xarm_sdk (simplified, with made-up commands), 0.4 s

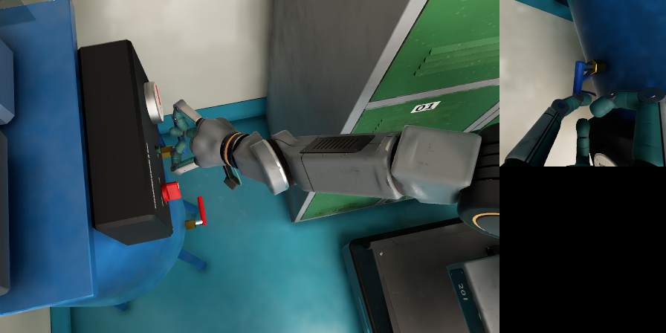R 675 -449 743, 63 -57 -52, 73 22 65, 14, tips 0 7 142, 17 10 108, -16 9 109. Camera 602 -112 1468, -6 -31 -95, -98 20 0
arm.set_servo_cartesian([674.8, -449.4, 743.0, 129.0, 33.8, 72.1])
arm.set_gripper_position(86)
arm.move_thumb(0.0, 7.3, 142.3)
arm.move_index(16.9, 9.8, 108.5)
arm.move_middle(-16.2, 9.5, 108.6)

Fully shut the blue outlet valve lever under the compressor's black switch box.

arm.set_servo_cartesian([674.8, -471.2, 708.6, 129.9, 35.9, 72.1])
arm.set_gripper_position(7)
arm.move_thumb(0.0, -2.5, 147.9)
arm.move_index(17.0, 9.8, 109.0)
arm.move_middle(-16.3, 9.4, 108.8)
